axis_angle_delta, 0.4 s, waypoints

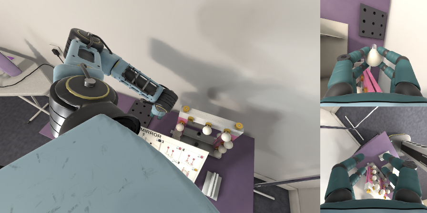R 464 -260 1183, 0 0 -100, -100 9 0, 39, tips 18 -27 131, 19 28 131, -19 27 131, -19 -27 131. L 316 368 1009, 11 43 -89, 75 56 36, 13, tips 19 14 130, 19 -15 130, -19 -15 130, -19 15 130. Base. Head 52 56. Camera 97 57 1603, 34 44 -83, 79 -61 0

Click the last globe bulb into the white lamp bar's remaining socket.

right position: 0.0 0.0 0.0; rotation: 0.78 0.63 0.04 0.1; gripper: 3.9; thumb: 0.0 0.0 0.0; index: 0.0 0.0 0.0; middle: 0.0 0.0 0.0; ring: 0.0 0.0 0.0
left position: 0.0 -7.9 6.1; rotation: 0.26 0.53 -0.81 29.7; gripper: 0.0; thumb: 0.0 -0.9 -0.3; index: 0.0 1.4 -0.6; middle: 0.0 1.5 -0.6; ring: 0.0 -1.4 -0.6
base: 0.0 0.0 0.0
head: -0.2 0.0
